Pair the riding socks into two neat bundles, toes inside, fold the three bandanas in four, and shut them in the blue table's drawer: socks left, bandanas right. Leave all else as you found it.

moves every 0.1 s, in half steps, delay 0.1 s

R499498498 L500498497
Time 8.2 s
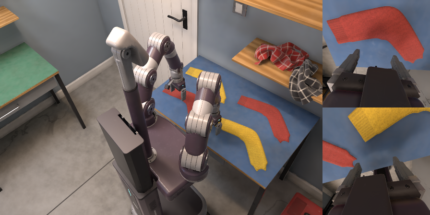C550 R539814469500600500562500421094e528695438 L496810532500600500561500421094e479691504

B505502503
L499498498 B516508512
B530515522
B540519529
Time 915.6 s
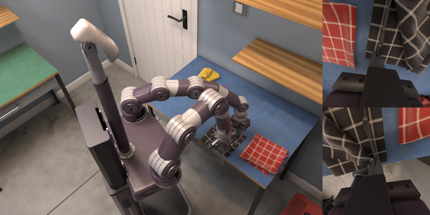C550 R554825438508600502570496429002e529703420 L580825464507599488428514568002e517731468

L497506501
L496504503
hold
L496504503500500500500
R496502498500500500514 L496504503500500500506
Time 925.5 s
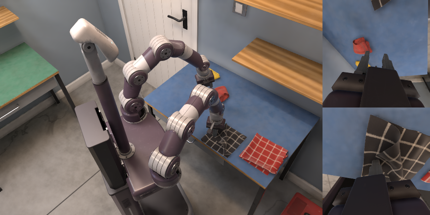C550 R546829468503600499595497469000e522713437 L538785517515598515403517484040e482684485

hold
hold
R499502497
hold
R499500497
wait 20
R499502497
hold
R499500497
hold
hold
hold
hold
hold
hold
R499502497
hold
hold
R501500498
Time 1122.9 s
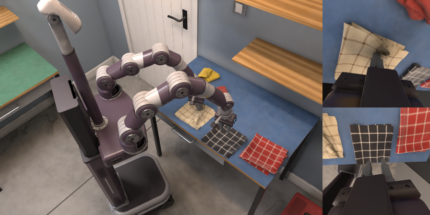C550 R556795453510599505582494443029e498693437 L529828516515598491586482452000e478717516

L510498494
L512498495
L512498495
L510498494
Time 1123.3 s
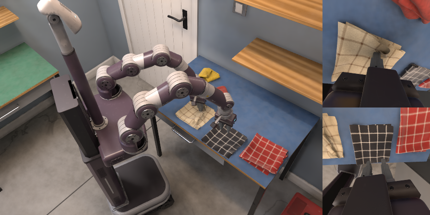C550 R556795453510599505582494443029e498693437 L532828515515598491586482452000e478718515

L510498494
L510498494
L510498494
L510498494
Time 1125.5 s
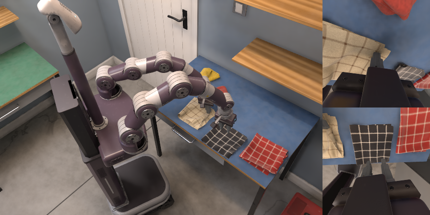C550 R556795453510599505582494443029e498693437 L544826509515598491586482452000e481726511

L535476480
L529472483
L521466490
L507456499
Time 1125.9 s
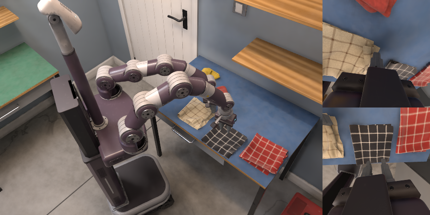C550 R556795453510599505582495443029e498693437 L550820506515598491586483452000e482728509

L495448504
L489450508
L487460511
L486472513499502497500
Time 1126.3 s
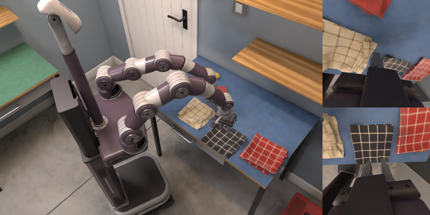C550 R556795453510599505582495443029e498693437 L549810507516598491586482452000e480720510

L486480513500504496500
L484484514500506496500
L480486517500506496500
L477488519500504496500
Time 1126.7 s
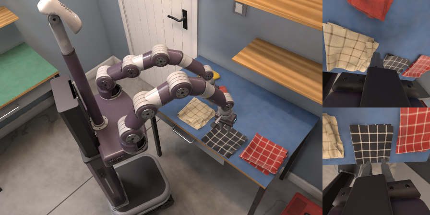C550 R556795453510599505582495443029e498693437 L546807510519598490583479449000e477713512

L475488523498504495500
L472490524498504495500
L469490525500504496500
L467490528500504496500
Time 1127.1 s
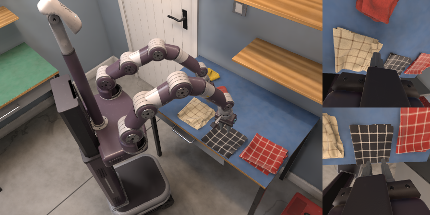C550 R556795453510599505582495443029e498693437 L541805515523597489581475447000e473706515

L465490529500504496500
L464490531500504496500
L461492532500506496500
L458494534501506494500
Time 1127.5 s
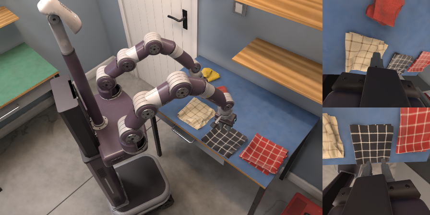C550 R556795453510599505582495443029e498693437 L533804522526596488578472444000e469700520

L457494536501504494500
L453494539500504496500
L450496540499504497500
L449496543500504496500
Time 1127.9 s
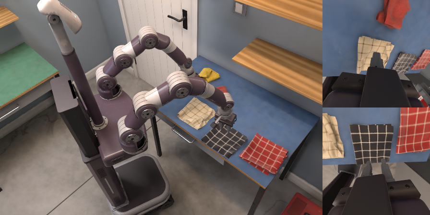C550 R556795453510599505582495443029e498693437 L525803529530595487575469441000e465696524

L449496543500504496500
L448498541500504496500
L452498536500504496500
L463498528501504498500
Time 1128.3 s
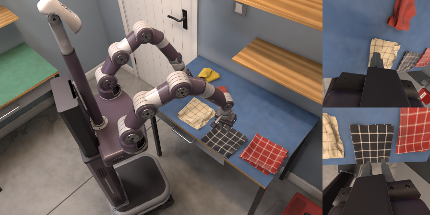C550 R556795453510599505582495443029e498693437 L513802539534593486571465439000e457691531

L474500520500502500500
L486500509
hold
hold
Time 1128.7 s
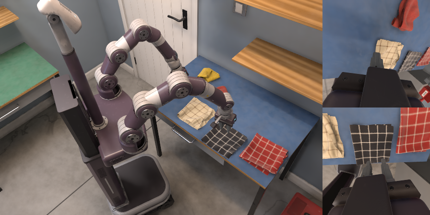C550 R556795453510599505582494443029e498693437 L510802541534593485571465439000e455691533

hold
R495500509502502501497 L496502487
R494504520502502501490 L492504471502502501500
R496508529503502499500 L492508458503502504500
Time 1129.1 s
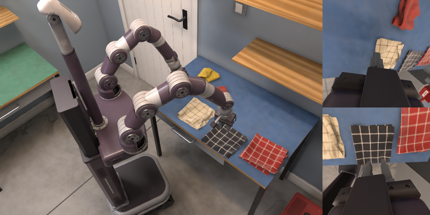C550 R555795455510599505581495442019e498693438 L509803538533593486570465438000e456690531

R497510537503504499494 L493512449
R499512542504506500500 L493516447500500504500
R498512544504506500495 L495518448500500504500
R498514544504506500500 L499520450502500505500
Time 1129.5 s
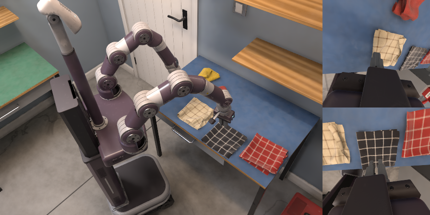C550 R555798464510599507579497439007e499696442 L509806527530594487571468438000e458691525

R500512543503504499494 L500522453
R499514545503504499500 L502524456501500503500
R501514546504504500500 L504524457501500503500
R503518547 L509526455
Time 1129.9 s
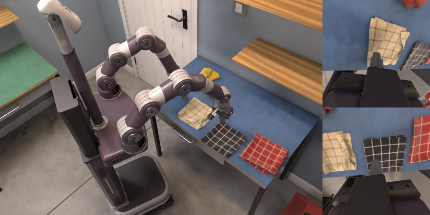C550 R556802474510599509577498436000e501700447 L510812517527595488572471437000e463695518

R505520547 L514530455
R505518547 L516534461500500500500
R505516547 L512538468
R504510540 L506538480
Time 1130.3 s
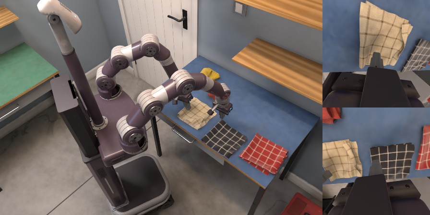C550 R557806484510599510577499436000e503706453 L513820509527596488573472437000e467702513

R501502534 L502536492
R499498524 L499528497
R498498517 L497520501
hold
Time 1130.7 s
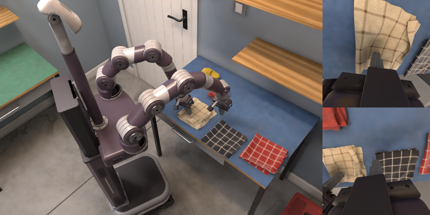C550 R557807490510599510577499436000e503709456 L513827507527596488572472437000e469709512

R497498501
L498498499
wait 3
L498500499
hold
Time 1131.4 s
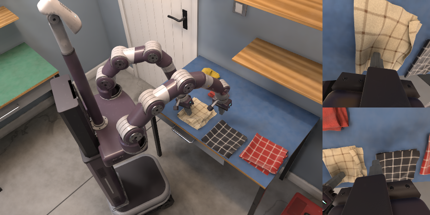C550 R557807490510599510577499436000e503708457 L514827507527596488573472437000e469709512

hold
L497500501
hold
hold
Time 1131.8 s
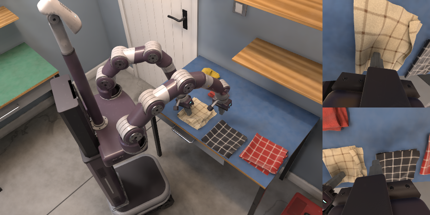C550 R557807490510599510577499436000e503708457 L514827507527596488573472437000e469709512

hold
L498500499
hold
hold
L498500499
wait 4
L496502503
L493502505
L490500506
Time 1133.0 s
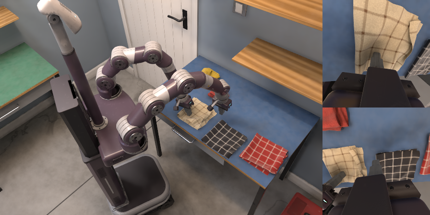C550 R557807490510599510577499436000e503709457 L514828508527596488572471437000e468710512

L490502506
L490504506
L490502506
L489502508
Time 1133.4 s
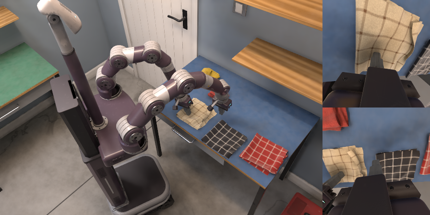C550 R557807490510599510577499436000e503709457 L512828509527595488572471437000e467710513

L489504508
L489504508
L487504507
L488504505
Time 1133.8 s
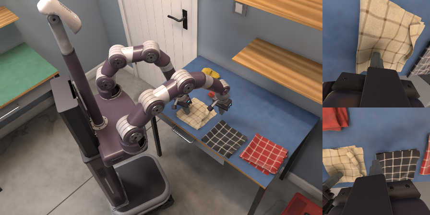C550 R557807490510599510577499436000e503709457 L511828510527595488572471437000e466710514

L488504505
L487504507
L487504507
L487504507
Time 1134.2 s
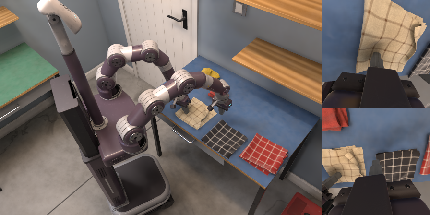C550 R557807490510599510577499436000e503709457 L509828511527595488572471437000e464710515

L489504508
L489504508
L487504507
L488504505
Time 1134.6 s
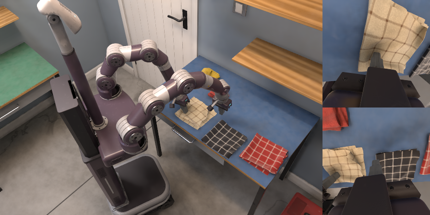C550 R557807490510599510577499436000e503709457 L508828513527595488572471437000e463709516

L488504505
hold
hold
hold
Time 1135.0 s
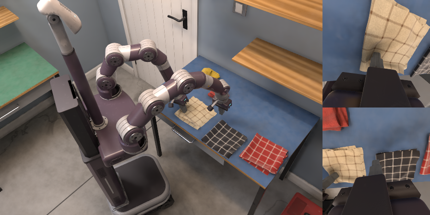C550 R557807490510599510577499436000e503709457 L507828514527595488572471437000e462709516

hold
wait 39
L496488500
L495472502500502500514
L499456502502502501506
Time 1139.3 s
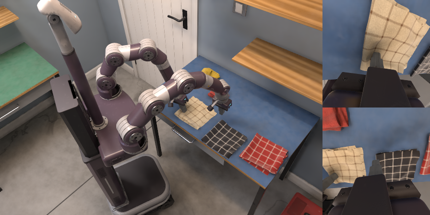C550 R557807490510599510577499436000e503709457 L506825514527595488572471437014e462707516

L496448503501500503494
L491446504502500505500
L486450509502500505504
L479452514502500505500
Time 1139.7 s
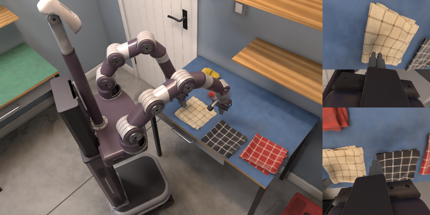C550 R557807490510599510577499436000e503708457 L505814515525596489573474436010e462695517

L474452520502500505504
L468454526501500507500
L464458531501500507504
L458460534502500505500
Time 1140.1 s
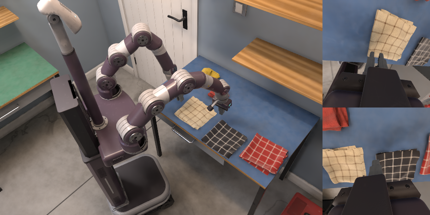C550 R557807490510599510577499436000e503708457 L500805520521597489574477436018e458688519

L453460539502500505504
L449464543504500506500
L444468548504500506504
L439470552501500507500
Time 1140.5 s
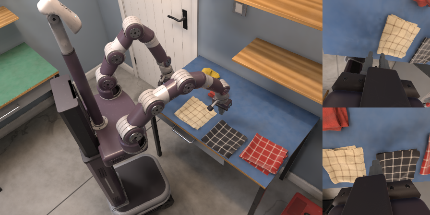C550 R557807490510599510577499436000e503709457 L488796530517598491574481436026e446678523

L438474556501500507503
L438478556504498506500
L440482550504498506500
L453488539502500505500
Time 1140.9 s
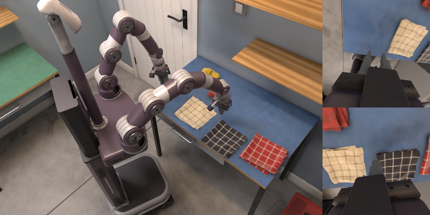C550 R557807490510599510577499436000e503709457 L475791541514599492575485436029e437674528

L467494528
L483498516
L493498505502500501504
hold
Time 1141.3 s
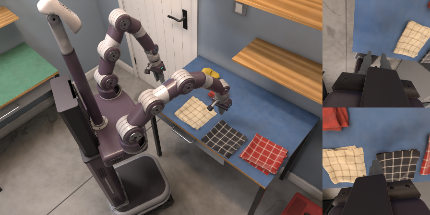C550 R557807490510599510577499436000e503709457 L471790545512599492575486436029e434673530

hold
L499500497500500500497
hold
hold
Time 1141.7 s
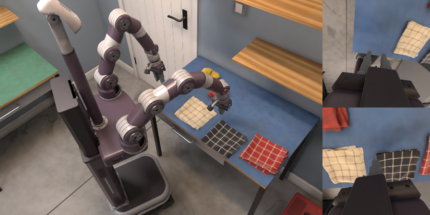C550 R557807490510599510577499436000e503709457 L471790545512599492575486436030e434673530

hold
B498499502
B490497507
L496498498 B479493514
B468490522
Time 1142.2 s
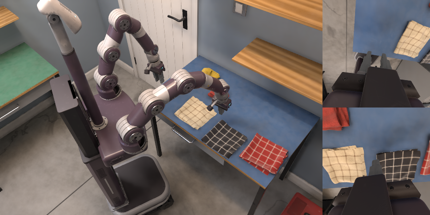C550 R555808491509599510578499437000e499708455 L468791545512599492576486437030e429673527

B458486529
B451483535
B445481539
B441480542
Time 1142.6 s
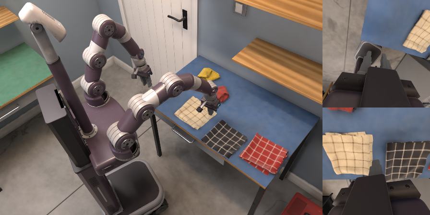C550 R536807490509599511583499445000e484708449 L445790535513599494582486444030e407673514

B438478544
B438478544
B440479543
B445481540
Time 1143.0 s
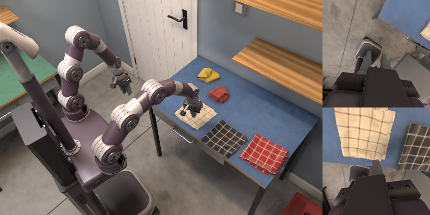C550 R511807486507599512590499456000e465709440 L414790519514599496588486455030e380673493

B450483536
L501500501 B457486530
B467489523
B478492516
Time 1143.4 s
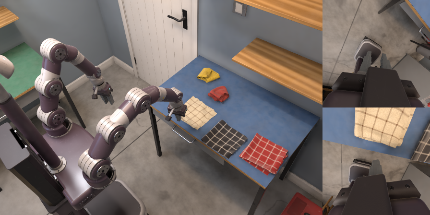C550 R493807481506599513594499465000e452709431 L393790504514599497592486465030e363673477

B488496509
hold
hold
hold
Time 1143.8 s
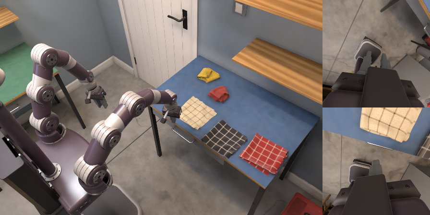C550 R489807480506599513595499468000e450709430 L388790501514599497593486467030e360673474

hold
hold
hold
hold
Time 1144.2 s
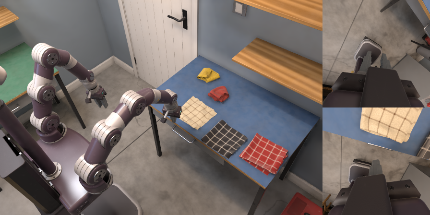C550 R489807480506599513595499467000e450709430 L388790501514599497593486467030e360673473

hold
R499500499
R497506500503498497500
R497518503506494495500
